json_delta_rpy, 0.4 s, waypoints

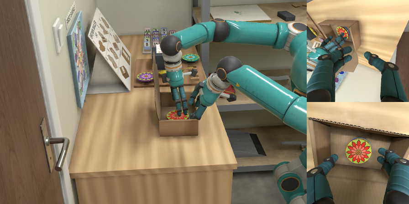R 593 -3 67, -10 -1 -100, -17 98 1, 97, tips 0 -58 146, 12 56 147, -12 56 147. L 556 192 157, 36 -50 -79, 22 87 -45, 29, tips 0 24 145, 12 -22 147, -12 -22 146. Base. Camera 679 1305 801, 0 -88 -48, -100 2 -4

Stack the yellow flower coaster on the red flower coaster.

{"right": {"position": {"x": -6.0, "y": -72.4, "z": 46.7}, "rotation": {"roll": -0.1, "pitch": 0.5, "yaw": -10.4}, "grip": 0.78, "thumb": {"thumb_x": 0.0, "thumb_y": -0.3, "thumb_z": -0.1}, "index": {"index_x": 0.0, "index_y": 0.5, "index_z": -0.2}, "middle": {"middle_x": 0.0, "middle_y": 0.9, "middle_z": -0.1}}, "left": {"position": {"x": 0.0, "y": -0.2, "z": -0.1}, "thumb": {"thumb_x": 0.0, "thumb_y": 0.0, "thumb_z": -0.1}, "index": {"index_x": 0.0, "index_y": -0.1, "index_z": -0.1}, "middle": {"middle_x": 0.0, "middle_y": -0.1, "middle_z": -0.1}}}
